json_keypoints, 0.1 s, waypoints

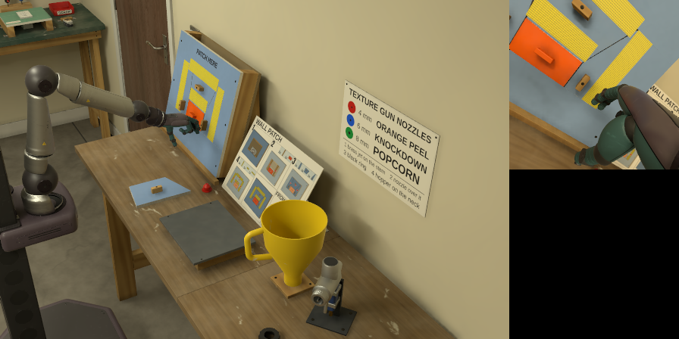R 602 16 167, 34 0 -94, 94 1 34, 80, tips 14 0 125, 24 96 126, 7 95 126, -10 41 66, -21 39 60. Base. Camera -215 -1934 1334, 42 74 -53, 87 -49 1
{"arm": {"points": [560.8, 16.2, 279.9, 554.4, 16.0, 149.9, 648.9, 16.6, 184.1], "thumb": [14.5, -0.3, 125.0], "index": [23.6, 95.7, 126.2], "middle": [6.7, 94.7, 126.0], "ring": [-9.8, 40.5, 66.4], "little": [-21.4, 38.7, 59.9]}, "base": [0.0, 0.0, 0.000]}

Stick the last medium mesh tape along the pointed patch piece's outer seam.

{"arm": {"points": [502.9, 14.7, 320.0, 489.1, 14.5, 187.6, 597.6, 15.3, 226.4], "thumb": [15.5, -12.6, 122.9], "index": [23.5, 105.3, 124.6], "middle": [6.6, 106.4, 125.1], "ring": [-9.8, 40.6, 65.9], "little": [-21.2, 38.7, 59.9]}, "base": [-0.1, -0.3, -0.001]}
